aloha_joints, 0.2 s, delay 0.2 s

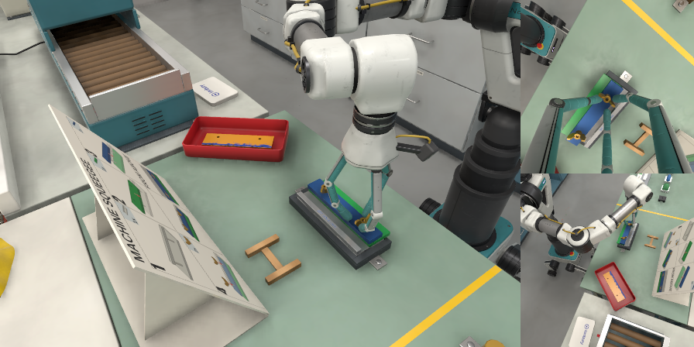R joints 99 20 -83 75 -91 98 -125, 610 3 907, 0 0 -100, 100 0 0, 24, tips 0 -18 199, 16 9 199, -16 9 199. Torso joints 248. Camera 1009 277 1427, -43 -62 -66, -78 62 -7
[1.735, 0.346, -1.442, 1.306, -1.581, 1.715, -2.180, 0.14, 0.000, -0.018, 0.199, 0.016, 0.009, 0.199, -0.016, 0.009, 0.199, 0.248]

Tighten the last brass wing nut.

[1.748, 0.360, -1.460, 1.338, -1.561, 1.702, -1.363, 0.14, 0.000, -0.019, 0.199, 0.015, 0.009, 0.199, -0.016, 0.009, 0.199, 0.247]
